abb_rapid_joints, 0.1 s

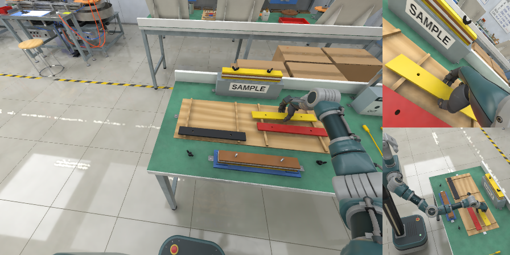R joints 52 38 -34 56 51 -58 -4, 714 -355 22, 0 -1 -100, 100 8 0, 39, tips 15 19 124, 24 73 125, 7 73 125, -10 40 65, -21 39 58. Torso joints 662. Base. Camera 129 7 572, 62 10 -78, 16 -99 0
MoveAbsJ [52.0,38.0,-33.8,56.3,50.8,-58.4,-3.9], vmax, fine, tool0;
g_MoveTo 39.4;
Set_thumb [15.1,19.0,124.4];
Set_index [23.8,73.3,125.4];
Set_middle [6.5,73.4,125.1];
Set_ring [-9.9,40.4,65.0];
Set_little [-21.2,39.3,58.2];
Set_torso [662.2];
Set_base [0.0,0.0,0.0];

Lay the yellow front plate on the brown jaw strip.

MoveAbsJ [52.1,38.6,-33.6,58.0,50.7,-59.6,-3.0], vmax, fine, tool0;
g_MoveTo 23.5;
Set_thumb [18.1,48.1,116.7];
Set_index [22.3,59.3,122.4];
Set_middle [5.5,59.3,121.3];
Set_ring [-9.9,40.4,62.2];
Set_little [-20.2,39.7,55.7];
